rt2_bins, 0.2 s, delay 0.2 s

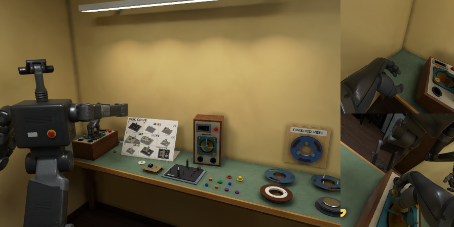R 422 -173 156, 1 1 -100, -86 51 0, 18, tips 15 31 124, 24 65 126, 6 62 126, -10 40 66, -22 39 59. L 403 131 222, 25 -66 -71, -94 -35 0, 29, tips 15 -25 124, 24 -68 125, 6 -69 126, -10 -40 66, -21 -39 60. Base. Camera -1505 -610 836, 96 -7 -26, -8 -100 -2

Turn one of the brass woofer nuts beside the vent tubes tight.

0 128 128 128 128 128 68 254 128 134 126 127 123 127 128 123 127 128 128 126 128 128 127 128 128 128 128 128 128 177 128 128 128 128 128 128 128 128 128 128 128 128 128 128 128 128 128 128
